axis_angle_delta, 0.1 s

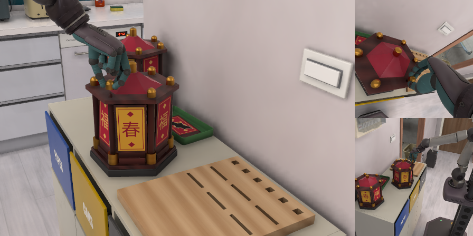R 477 -23 1141, 0 0 -100, 86 -51 0, 12, tips 16 34 125, 24 60 125, 7 62 126, -10 43 56, -22 42 51. Base. Camera 155 -830 1450, 48 77 -42, 85 -52 2

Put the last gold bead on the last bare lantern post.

position: 0.1 0.1 -0.3; gripper: 0.0; thumb: 0.1 1.2 -0.3; index: -0.1 -0.5 -0.2; middle: 0.0 -0.7 -0.3; ring: 0.0 0.0 0.0; little: 0.0 0.0 0.0
base: 0.0 0.0 0.0
